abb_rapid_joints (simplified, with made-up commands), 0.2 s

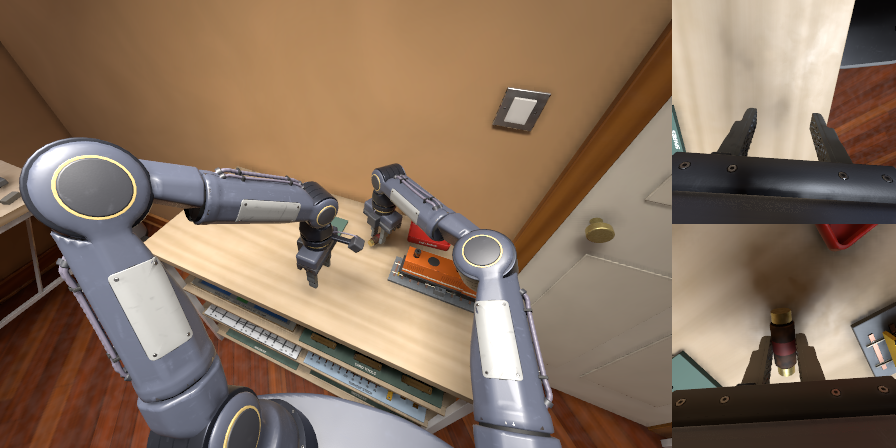R joints -11 80 41 36 -59 84 -104, 635 31 35, 0 0 -100, -61 -79 0, 24. L joints 5 24 24 110 -34 58 -62, 410 152 116, 0 0 -100, -98 19 0, 57. Torso joints 447. Base. Camera 52 21 682, 67 17 -72, 25 -97 0
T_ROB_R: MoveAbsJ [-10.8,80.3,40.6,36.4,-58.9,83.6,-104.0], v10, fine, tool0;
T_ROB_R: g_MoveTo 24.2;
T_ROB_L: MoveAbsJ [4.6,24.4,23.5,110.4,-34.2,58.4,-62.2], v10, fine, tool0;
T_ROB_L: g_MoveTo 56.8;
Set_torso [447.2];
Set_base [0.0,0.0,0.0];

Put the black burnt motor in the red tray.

T_ROB_R: MoveAbsJ [-8.1,76.8,40.1,37.4,-57.3,83.4,-96.1], v200, fine, tool0;
T_ROB_R: g_MoveTo 0.0;
Set_base [-0.1,0.0,0.0];
